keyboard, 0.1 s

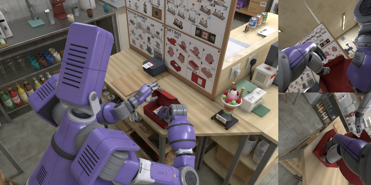R 101 910 790, 27 94 22, -70 3 71, 0, tips 15 37 123, 23 53 125, 7 52 124, -10 43 55. L 52 759 855, 68 50 54, -39 87 -31, 34, tips 15 -22 124, 21 -71 126, 4 -71 125, -12 -71 122. Base. Camera 1800, -4 66 75, 100 6 0

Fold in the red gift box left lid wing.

R> x1 L> a5 f1 w1 i1 e3 j3 x8 thumb 0 -5 0 index 0 3 -1 middle 0 1 0 ring 0 2 0
